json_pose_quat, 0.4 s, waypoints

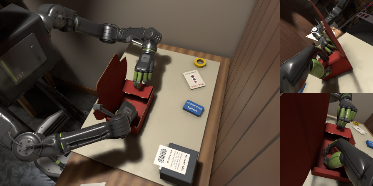R 437 101 28, -40 0 -92, -5 100 3, 9, tips 15 43 120, 24 56 124, 9 79 121, -10 42 58, -22 41 53. L 439 255 80, 13 -44 -89, -26 85 -46, 24, tips 15 -30 122, 23 -68 124, 6 -69 123, -10 -40 63, -21 -40 56. Base. Camera 809 -257 895, -34 47 -81, 84 54 -3
{"right": {"position": [0.437, 0.101, 0.028], "rotation": [0.203, 0.030, -0.979, -0.008], "gripper": 0.009, "thumb": [0.015, 0.043, 0.120], "index": [0.024, 0.056, 0.124], "middle": [0.009, 0.079, 0.121], "ring": [-0.010, 0.042, 0.058], "little": [-0.022, 0.041, 0.053]}, "left": {"position": [0.439, 0.255, 0.080], "rotation": [0.034, -0.141, 0.962, -0.232], "gripper": 0.024, "thumb": [0.015, -0.030, 0.122], "index": [0.023, -0.068, 0.124], "middle": [0.006, -0.069, 0.123], "ring": [-0.010, -0.040, 0.063], "little": [-0.021, -0.040, 0.056]}, "base": [0.000, 0.000, 0.000]}

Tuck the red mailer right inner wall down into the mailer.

{"right": {"position": [0.436, 0.098, 0.014], "rotation": [0.206, 0.026, -0.978, 0.007], "gripper": 0.000, "thumb": [0.019, 0.067, 0.109], "index": [0.021, 0.042, 0.117], "middle": [0.006, 0.076, 0.124], "ring": [-0.010, 0.043, 0.057], "little": [-0.022, 0.042, 0.051]}, "left": {"position": [0.441, 0.252, 0.061], "rotation": [0.018, -0.144, 0.983, -0.115], "gripper": 0.031, "thumb": [0.015, -0.026, 0.124], "index": [0.024, -0.073, 0.125], "middle": [0.007, -0.074, 0.125], "ring": [-0.010, -0.041, 0.060], "little": [-0.021, -0.040, 0.054]}}
